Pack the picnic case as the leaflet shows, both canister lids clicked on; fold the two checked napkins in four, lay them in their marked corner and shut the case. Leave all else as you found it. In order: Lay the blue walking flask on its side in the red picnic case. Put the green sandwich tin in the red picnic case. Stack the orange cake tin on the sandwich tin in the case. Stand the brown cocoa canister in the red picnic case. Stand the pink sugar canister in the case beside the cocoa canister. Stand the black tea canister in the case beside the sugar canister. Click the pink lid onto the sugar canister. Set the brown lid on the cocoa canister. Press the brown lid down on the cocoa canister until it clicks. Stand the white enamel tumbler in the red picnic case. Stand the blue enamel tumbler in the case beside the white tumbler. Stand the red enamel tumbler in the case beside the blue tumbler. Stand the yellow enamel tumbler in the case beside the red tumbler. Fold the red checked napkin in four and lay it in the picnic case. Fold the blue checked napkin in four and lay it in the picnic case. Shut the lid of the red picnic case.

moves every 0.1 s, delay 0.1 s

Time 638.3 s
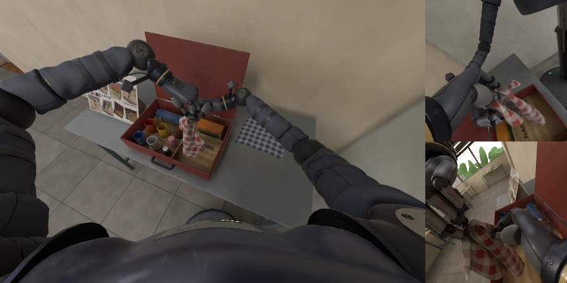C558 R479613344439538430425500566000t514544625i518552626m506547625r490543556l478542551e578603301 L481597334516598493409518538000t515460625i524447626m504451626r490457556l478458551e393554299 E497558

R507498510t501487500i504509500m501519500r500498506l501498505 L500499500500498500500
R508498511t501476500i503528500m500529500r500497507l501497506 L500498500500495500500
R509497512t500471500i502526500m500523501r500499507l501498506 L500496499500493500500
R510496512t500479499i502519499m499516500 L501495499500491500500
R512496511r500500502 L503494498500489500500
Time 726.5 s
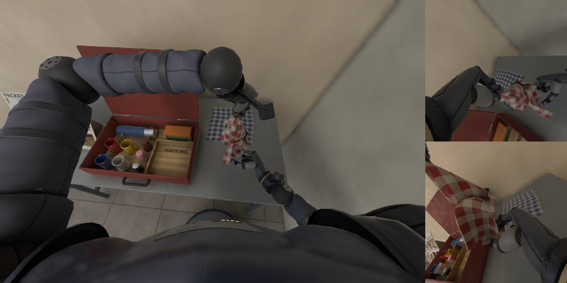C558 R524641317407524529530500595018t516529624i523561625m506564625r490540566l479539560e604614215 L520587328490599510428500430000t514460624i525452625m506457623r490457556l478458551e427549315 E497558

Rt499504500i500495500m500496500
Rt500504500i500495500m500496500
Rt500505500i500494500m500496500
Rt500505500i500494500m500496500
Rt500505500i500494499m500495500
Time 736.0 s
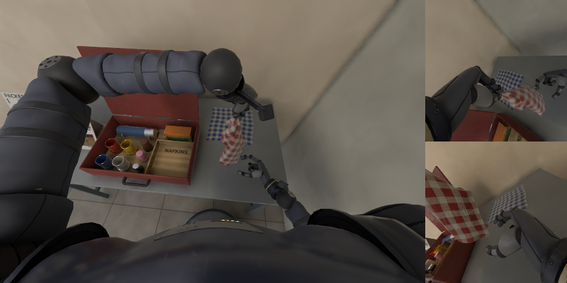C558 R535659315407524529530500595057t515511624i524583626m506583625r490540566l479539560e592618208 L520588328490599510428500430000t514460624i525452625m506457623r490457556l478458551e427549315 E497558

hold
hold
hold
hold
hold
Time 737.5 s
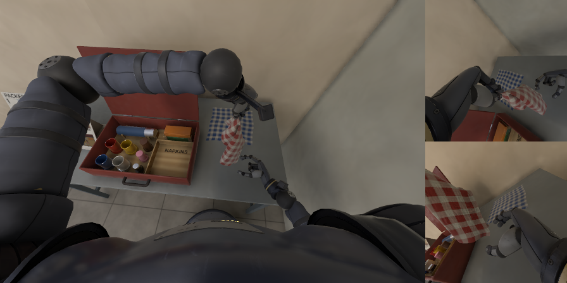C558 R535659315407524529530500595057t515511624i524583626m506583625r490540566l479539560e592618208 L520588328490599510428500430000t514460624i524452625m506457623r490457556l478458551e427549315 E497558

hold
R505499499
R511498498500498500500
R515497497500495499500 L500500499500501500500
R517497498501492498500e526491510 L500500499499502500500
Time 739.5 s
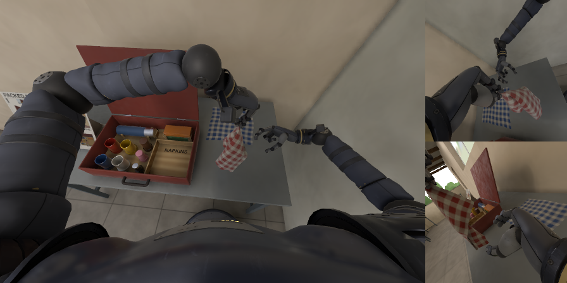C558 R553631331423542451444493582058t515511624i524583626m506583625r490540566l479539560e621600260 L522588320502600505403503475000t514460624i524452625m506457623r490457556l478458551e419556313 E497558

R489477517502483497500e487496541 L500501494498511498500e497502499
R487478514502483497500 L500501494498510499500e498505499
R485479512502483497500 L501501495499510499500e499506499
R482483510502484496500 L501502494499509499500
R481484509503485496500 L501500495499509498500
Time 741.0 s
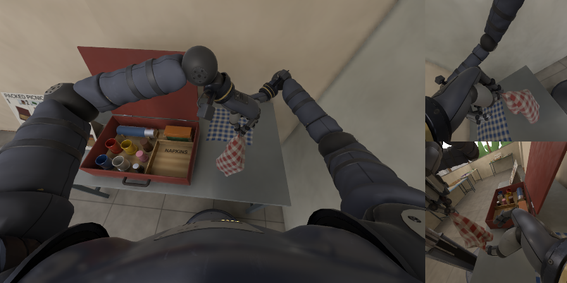C558 R530612340480555419403500524058t515511624i524583626m506583625r490540566l479539560e592593302 L523590315506600499400507506000t514460624i524453625m506456624r490457556l478458551e419562312 E497558

hold
hold
hold
hold
hold
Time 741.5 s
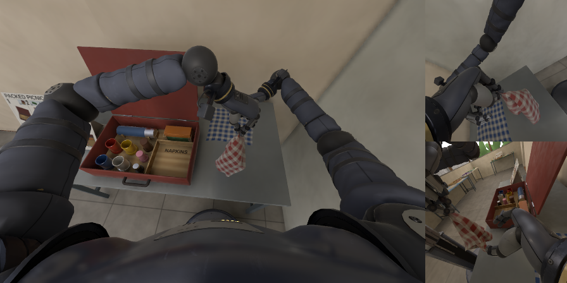C558 R530612340480555419403500524058t515511624i524583626m506583625r490540566l479539560e592593303 L523590315506600499400506506000t514460624i524453625m506456624r490457556l478458551e419562312 E497558

hold
hold
hold
hold
hold
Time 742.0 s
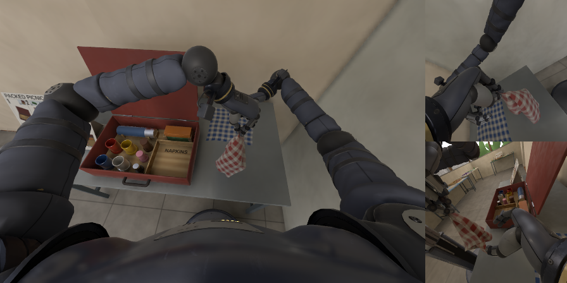C558 R530612340480555419403500524058t515511624i524583626m506583625r490540566l479539560e592593303 L523590315506600499400506506000t514460624i524453625m506456624r490457556l478458551e419562312 E497558

hold
hold
hold
hold
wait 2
L500500499504501500500
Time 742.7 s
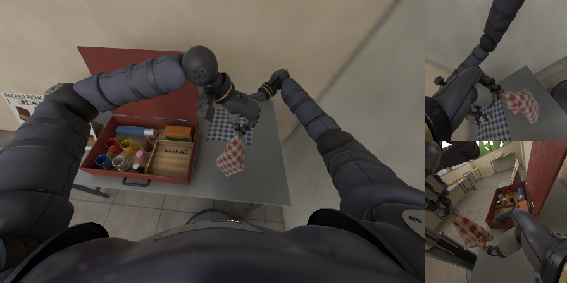C558 R530612340480555419403500524058t515511624i524583626m506583625r490540566l479539560e592593303 L523590315506600499400507506000t514460624i524453625m506456624r490457556l478458551e419562312 E497558

L500500497508501500500
R500499499 L500500496510500500500
L500499495511500500500
L499499495513500500500
L499500495514500500500
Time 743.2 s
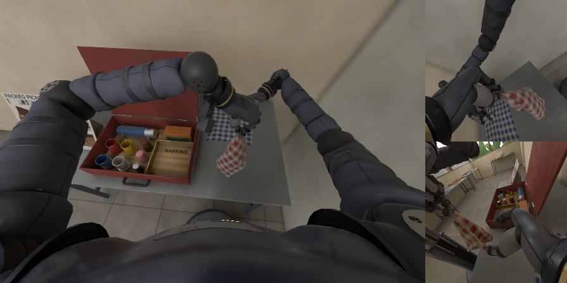C558 R530612340480555419403500524058t515511624i524583626m506583625r490540566l479539560e592593303 L523590314506599513400505507000t514459624i524453625m506456624r490457556l478458551e418560312 E497558

L500501495514500500500
L500501495514501501500
L500501495514501501500
L500501495514500500500e503493502
R500500500e501501501 L500500495513500500500e503494502
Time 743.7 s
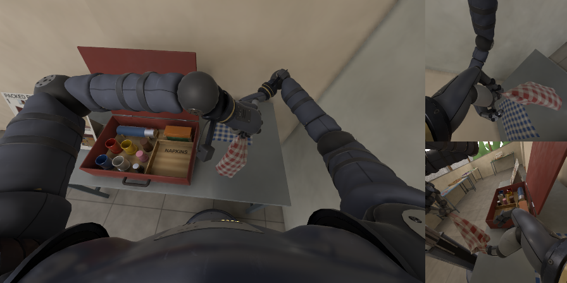C558 R530612340480555419403500524058t515511624i524583626m506583625r490540566l479539560e592594303 L522590312506591541400502509000t514459624i525452625m506456624r490457556l478458551e419556313 E497558

L499500496512500500500
L500500497511500500500
L499503497509500501500
L500500498505500501500
L500500499
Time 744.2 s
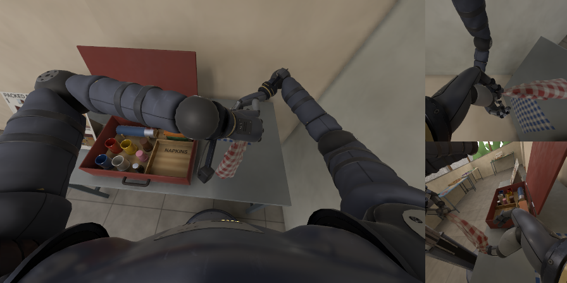C558 R530611340480555419403500524058t515511624i524583626m506583625r490540566l479539560e592593303 L522590311505581558400500509000t514458623i525452625m506456624r490457556l478458551e421555314 E497558

hold
hold
hold
hold
hold
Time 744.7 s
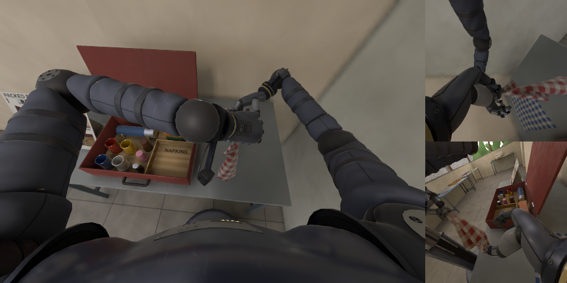C558 R530611340480555419403500524058t515511624i524583626m506583625r490540566l479539560e592593303 L522590311505581558400499509000t514458623i525452625m506456624r490457556l478458551e421555313 E497558

hold
hold
hold
hold
hold
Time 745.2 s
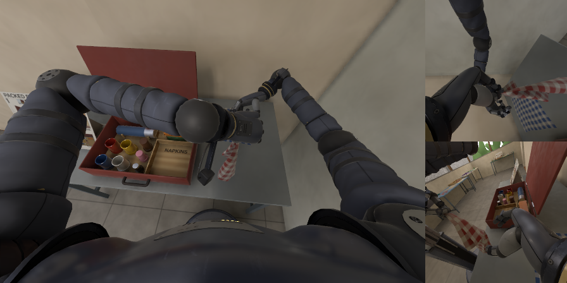C558 R530611340480555419403500524058t515511624i524583626m506583625r490540566l479539560e592593303 L522590311505581558400499509000t514458623i525452625m506456624r490457556l478458551e421555313 E497558

hold
hold
hold
hold
hold
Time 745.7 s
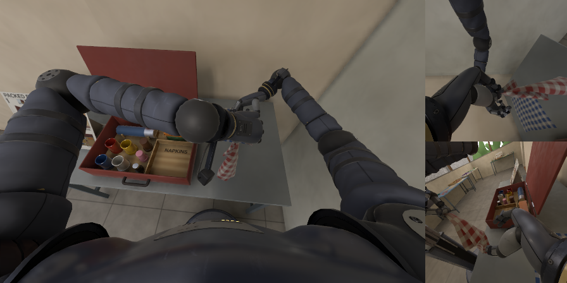C558 R530611340480555419403500524058t515511624i524583626m506583625r490540566l479539560e592593303 L522590311505581558400499509000t514458623i525452625m506456624r490457556l478458551e421555313 E497558

hold
hold
hold
hold
hold
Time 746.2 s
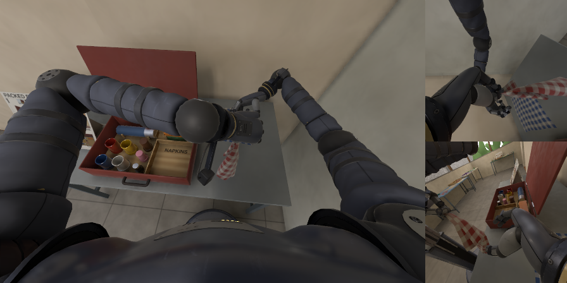C558 R530611340480555419403500524058t515511624i524583626m506583625r490540566l479539560e592593303 L522590311505581558400499509000t514458623i525452625m506456624r490457556l478458551e421555313 E497558

hold
hold
hold
hold
hold
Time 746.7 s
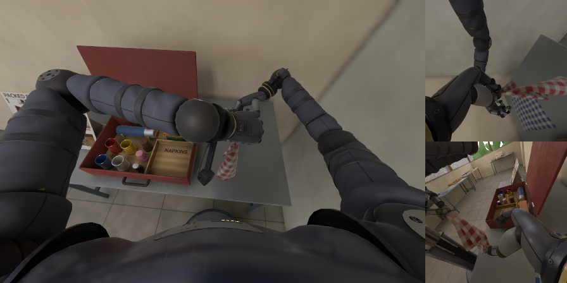C558 R530611340480555419403500524058t515511624i524583626m506583625r490540566l479539560e592593303 L522590311505581558400499509000t514458623i525452625m506456624r490457556l478458551e421555313 E497558

hold
hold
hold
hold
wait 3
R503500499499504500500t500493500i500506500m500507500
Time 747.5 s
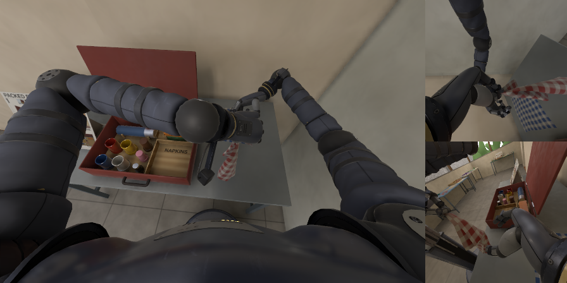C558 R530611340480555419403500524058t515511624i524583626m506583625r490540566l479539560e592593303 L522590311505581558400499509000t514458623i525452625m506456624r490457556l478458551e421555313 E497558

R507500499499508500500
R511499498499510501500
R512498497499512501500
R513499496499514501500
R513499495499515501500
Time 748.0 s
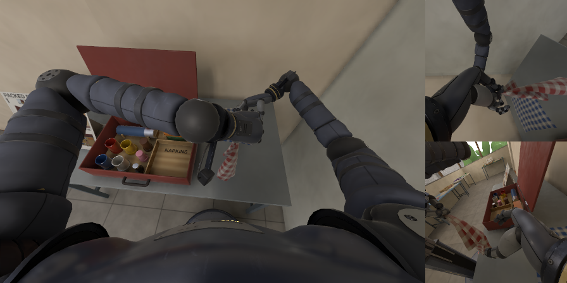C558 R534611340468553422407500537070t515504624i524589626m506589625r490540566l479539560e600594297 L522590311505581558400499509000t514458623i525452625m506456624r490457556l478458551e421555313 E497558

R513500493499516501500
R512499492499516501500
R511499490499517501500
R510499489499518502500
R508500487498518502500
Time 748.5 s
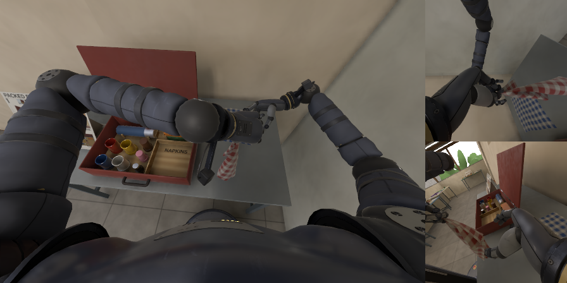C558 R540610336445551434423499563071t515504624i524589626m506590625r490540566l479539560e614596281 L522590311505581558400499509000t514458623i525452625m506456624r490457556l478458551e421555313 E497558

R506500486498517501500e526489464
R504499485499516501500
R503499485499515501500
R502500486499514501500
R502500488499513501500
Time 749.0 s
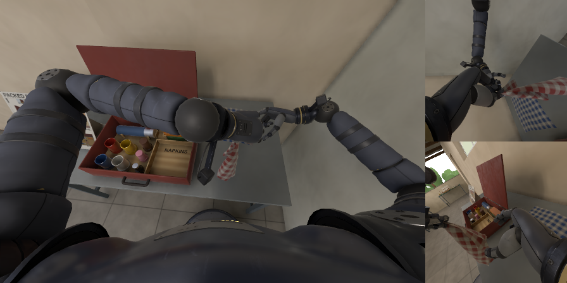C558 R542610329425548455448500586071t515504624i524589626m506590625r490540566l479539560e629588258 L522589311505581558400499509000t514458623i525452625m506456624r490457556l478458551e421554314 E497558

R501500489499511501500
R501500491499508501500
R500500495500505501500
R500500498500502500500
hold
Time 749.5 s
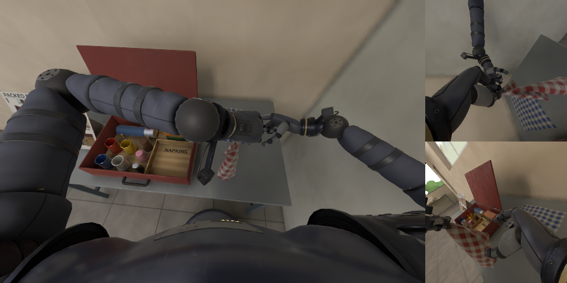C558 R542610325418547467462500593071t515504624i524589626m506590625r490540566l479539560e633582251 L522589311505581558400499509000t514458623i525452625m506456624r490457556l478458551e421554314 E497558

hold
R493503498t500504500i500497500m500496500
R487507495t500505500i500499500m500498500
R482510494t501513500i500495500m500494500r500500498l500500498
R480511493t500503500i500499500m500499500r500500501l500501500
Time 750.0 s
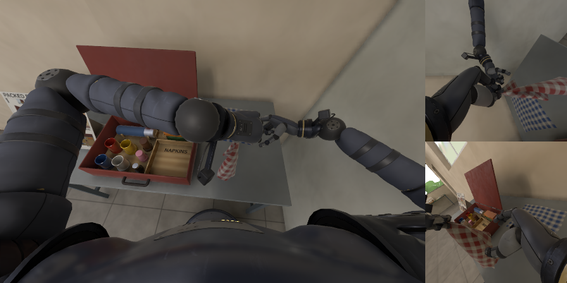C558 R539612324418547467462500593065t515508624i524587626m506587625r490540566l479539560e632584252 L522589311505581558400499509000t514458623i525452625m506456624r490457556l478458551e421554314 E497558

R481510493t500510499i500494499m500493499r500500499l500500499
R483509494t500495500i500500499m500501500r500500501l500500501
R487507495t500495500i500501500
R492505497
R496502498
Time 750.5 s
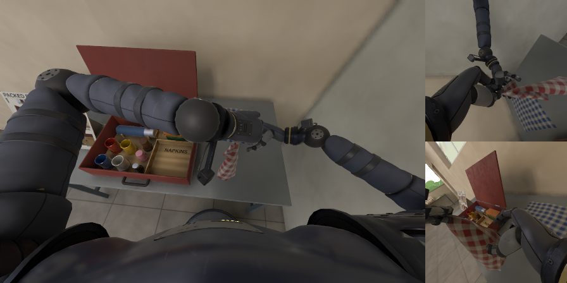C558 R531616321418547467462500593059t515511624i524584625m506585625r490540566l479539559e630588253 L522589311505581558400499509000t514458623i525452625m506456624r490457556l478458551e421554314 E497558

hold
R500500500
hold
Rt500505500i500496500m500496500
Ri500495500m500495500
Rt500505500i500495500m500495500
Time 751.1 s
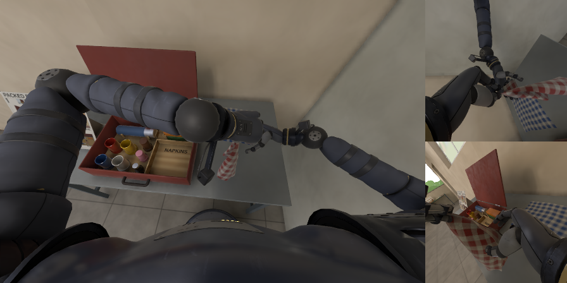C558 R530617320418547467462500593056t515512624i524582625m506583625r490540566l479539559e629588253 L522589311505581558400499509000t514458623i525452625m506456624r490457556l478458551e421554314 E497558

Rt500504500i500495500m500495500
Rt500504500i500495500m500495500
Rt500504500i500495500m500495500
Rt500504500i500495500m500495500
Rt500504500i500495500m500495500
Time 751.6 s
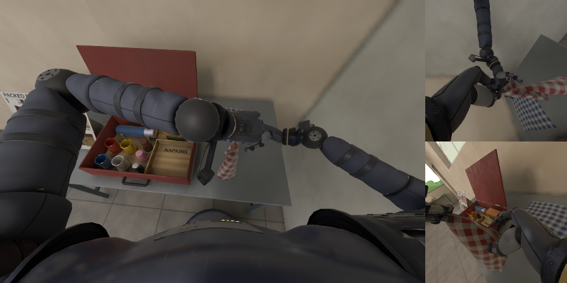C558 R530617320418547467462500593042t515518624i524575625m506575625r490540566l479539559e629588253 L522589311505581558400499509000t514458623i525452625m506456624r490457556l478458551e421554314 E497558

Rt500504500i500495500m500495500
Rt500504500i500495500m500495500
Rt500504500i500495500m500495500
Rt500504500i500495500m500495500
Rt500504500i500495500m500495500
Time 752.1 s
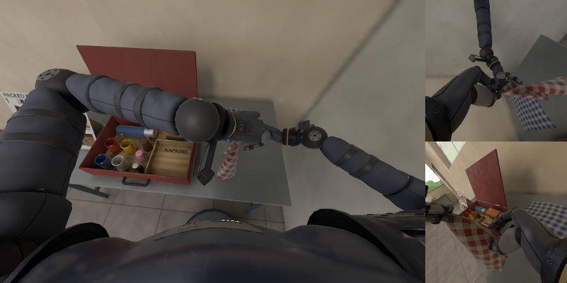C558 R530617320418547467462500593028t515524624i524567625m506567625r490540566l479539559e629588253 L522589311505581558400499509000t514458623i525452625m506456624r490457556l478458551e421554314 E497558

Rt500505500i500495500m500495500
Rt500505500i500495500m500495500
Rt499505500i500495500m500495500
Rt499505500i500495500m500495500
Rt500505500i500494500m500495500
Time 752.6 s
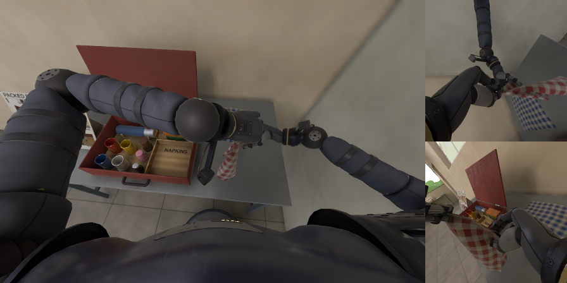C558 R530617320418547467462500593013t515531625i524559626m506559625r490540566l479539559e629588253 L522589311505581558400499509000t514458623i525452625m506456624r490457556l478458551e421554314 E497558

Rt500505500i500494500m500495500
Rt500505500i500494500m500495500
Rt500505500i500494500m500495500
Rt500505500i500494499m500495500
Rt500505500i500495499m500494500
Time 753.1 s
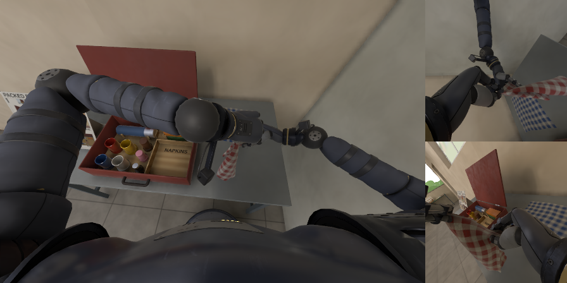C558 R530617320418547467462500593000t515537625i525551626m506552626r490540566l479539559e629588253 L522589311505581558400499509000t514458623i525452625m506456624r490457556l478458551e421554314 E497558

Rt500507499
Rt500509499i499496499
Rt502517494i497492497m499492495r500500499l500500499
Rt503530487i494486494m498486491r500500497l500500497
Rt505539479i492481491m498480487l501500497
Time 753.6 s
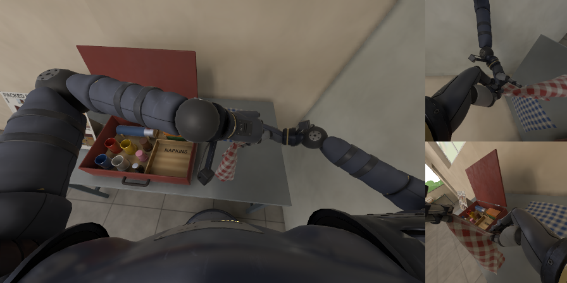C558 R530617320418547467462500593000t515538626i525548625m507550627r490540565l479539558e629588253 L522589311505581558400499509000t514458623i525452625m506456624r490457556l478458551e421554314 E497558

Rr500500497
Ri492484492r500500497l501501498
Rl500500498
Rr500500497l500500498
Ri493482491r500500497l500500498
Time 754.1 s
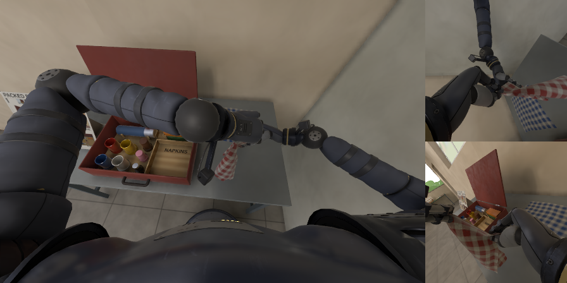C558 R530617320418547467462500593000t514539625i524549625m506550626r490540561l479539555e629588253 L522590311505581558400499509000t514458623i525451625m506456624r490457556l478458551e421554314 E497558

Rl500501498
Rr500501498l500501498
Rl500501498
Rr500501498
Rr499501499l500501499
hold
Rr500502499
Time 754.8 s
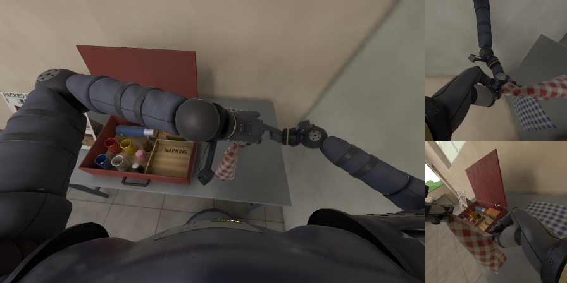C558 R530617320418547467462500593000t514539625i525548625m506550626r490541557l478541551e629588253 L522589311505581558400499509000t514458623i525451625m506456624r490457556l478458551e421554313 E497558

hold
hold
hold
hold
Rr499500500
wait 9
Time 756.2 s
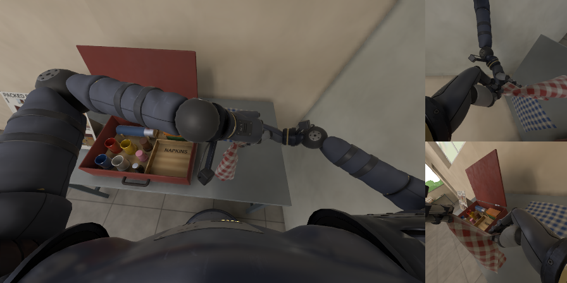C558 R530617320418547467462500593000t514539625i525548625m506550626r490543556l478542551e629588253 L522589311505581558400499509000t514458623i525451625m506456624r490457556l478458551e421554313 E497558

hold
R500500500501499500500
R500499501501498499500
R500498503502497498500 L500499500
R499496504503497498500
R499495505504496497500
R499494506505494496500 L500499500
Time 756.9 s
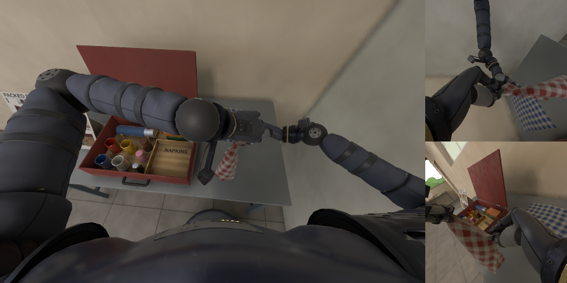C558 R529616322421550465458498591000t514539625i525548625m506550626r490543556l478542551e629589256 L522589311505581558400499509000t514458623i525451625m506456624r490457556l478458551e421554313 E497558

R499492507506493495500
R499491508507492494500 L500499501
R498490509508492494500
R498489510508491494500 L499499501
R498487511508490493500 L499499501
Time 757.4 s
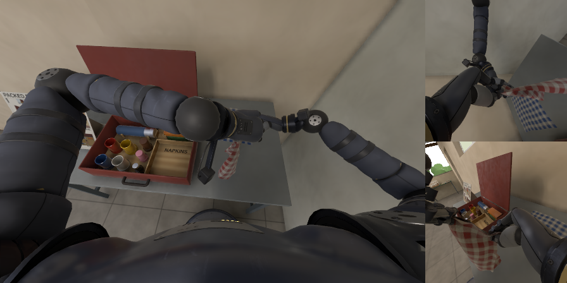C558 R529612326432563462446491583000t514539625i525548625m506550626r490543556l478542551e626590264 L522589311505581558400499509000t514458623i525451625m506456624r490457556l478458551e421554313 E497558

R497485511509490492500 L500498501499500500500
R497484510510490492500 L500498501497500500500
R497483509510489492500 L500498501496501500500
R496481508510489492500 L500498501495500500500
R495480508510489492500 L500498501494500500500
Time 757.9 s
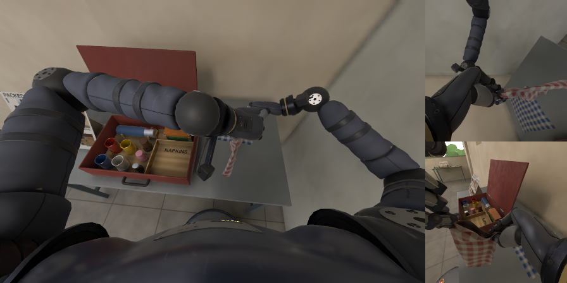C558 R528604331450578463429487569000t514539625i525548625m506550626r490543556l478542551e621589277 L522588312505584555401500510000t514458623i525452625m506456624r490457556l478458551e420553313 E497558

R495481507510488492500 L500499502494500501500
R496482506510488492500 L500499502493500501500
R496482506510489492500 L500498502492500501500
R496483505510489492500 L500498502492500500500
R496483504510489492500 L500499502493500500500
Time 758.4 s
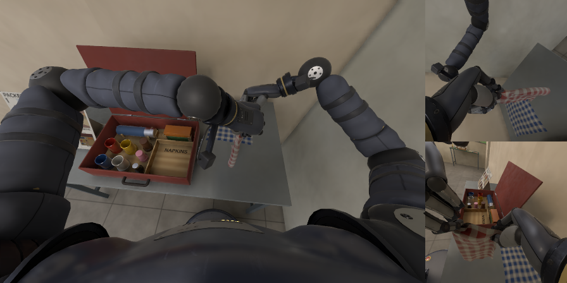C558 R527595335470590470414488550000t514539625i525548625m506550626r490543556l478542551e614585289 L522588312504590543400500510000t514458623i525452625m506456624r490457556l478458551e419553313 E497558

R496484502509490493500 L500499501492500501500
R496486501508490493500 L500498501492500501500
R497488501508491493500 L500498501492500501500
R497489501508492494500 L500499501493500501500
R497489500507492495500 L500499501493500500500e499497500
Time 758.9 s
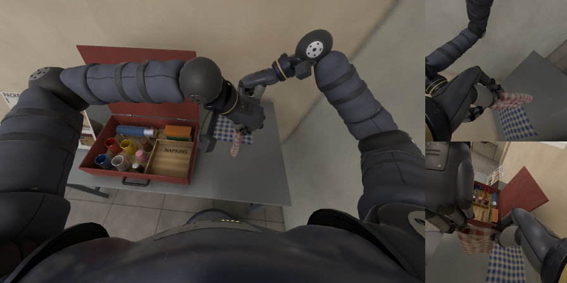C558 R526588337486597480406493533000t514540625i525548625m506550626r490543556l478542551e610581296 L523587313503595531400500510000t514459623i525452625m506457623r490457556l478458551e419553313 E497558

R497490500506493495500e494489510 L500499500493500500500
R498492500506494495500 L500500500494500501500
R499493500505495496500 L500501499495501501500
R499495500504496497500 L500502498495501501500
R499496500502497499500 L500500499
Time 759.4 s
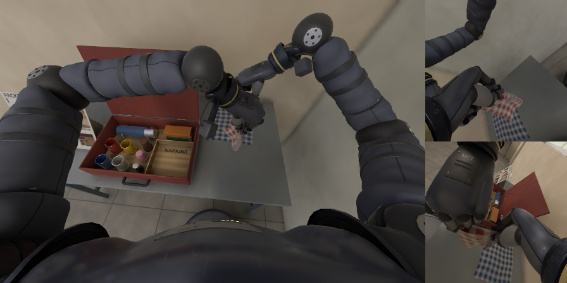C558 R525584337497600491402499519000t514540625i525549625m506550626r490543556l478542551e607576302 L523587313502598520401500510000t514459624i525452625m506458623r490457556l478458551e420553313 E497558

R499498500501498499500 L500501499498500500500
L500501499
hold
hold
hold
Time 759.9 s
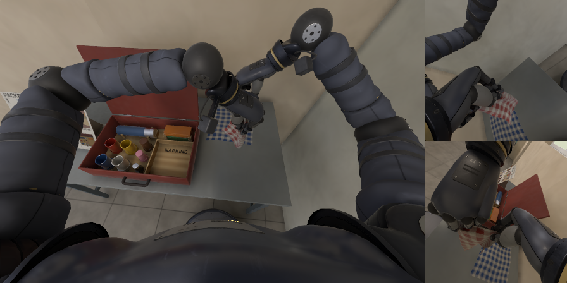C558 R525583337499600493401500517000t514540625i525549625m506550626r490543556l478542551e606575302 L523587314502598518401500510000t514459624i525452625m506458623r490457556l478458551e420553313 E497558

hold
hold
hold
hold
hold
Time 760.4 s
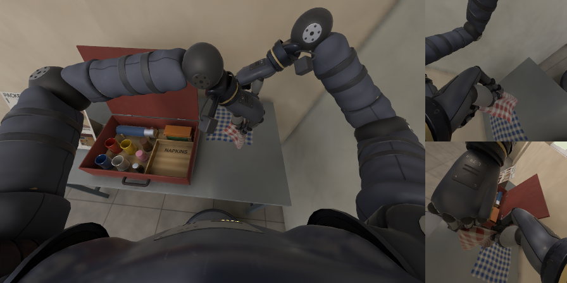C558 R525583337499600493401500517000t514540625i525549625m506550626r490543556l478542551e606575302 L523587314502598518401500510000t514459624i525452625m506458623r490457556l478458551e420553313 E497558

hold
hold
hold
hold
hold
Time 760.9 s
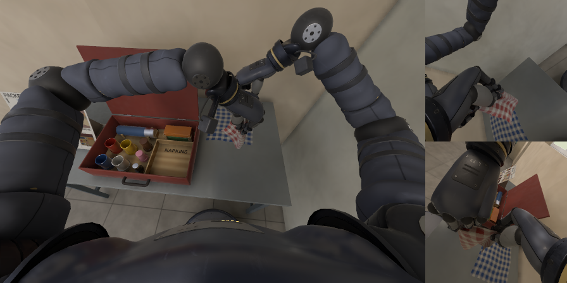C558 R525583337499600493401500517000t514540625i525549625m506550626r490543556l478542551e606575302 L523587314502598518401500510000t514459624i525452625m506458623r490457556l478458551e420553313 E497558

B500500504
B500500516
B500500534
R498499501 L497501499 B500500550
B500500561
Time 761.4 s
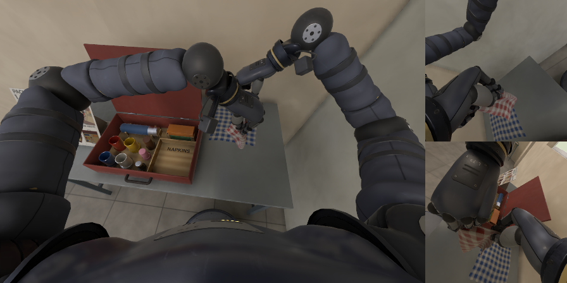C558 R524583337499600493401500517000t514540625i525549625m506550626r490543556l478542551e605575302 L522587314502598518401500510000t514459624i525452625m506458623r490457556l478458551e419553313 E497558

R496499501 B500500564
B500500560
B500500550
R503499500500500501500 B500500535
B500500517
